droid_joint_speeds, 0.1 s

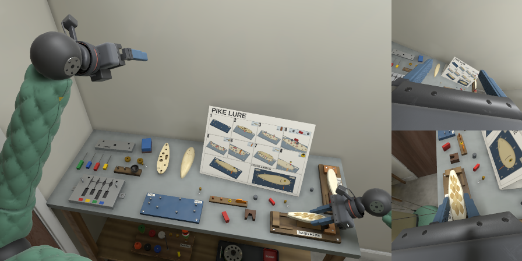R joints 32 45 -53 121 -100 57 -37, 583 -32 922, -1 77 -64, 100 1 0, 34. L joints 20 71 35 125 -94 90 41, 558 563 1502, 83 -20 -52, 0 -93 36, 110. Torso joints 780. Base. Camera -58 242 1879, 72 16 -68, 20 -98 -3

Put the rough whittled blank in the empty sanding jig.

[-0.04, 0.00, -0.02, -0.06, 0.00, -0.04, -0.08, 1.00, 0.00, 0.00, 0.00, 0.00, 0.00, 0.00, 0.00, 0.00, 0.000, 0.000, 0.000, 0.00]
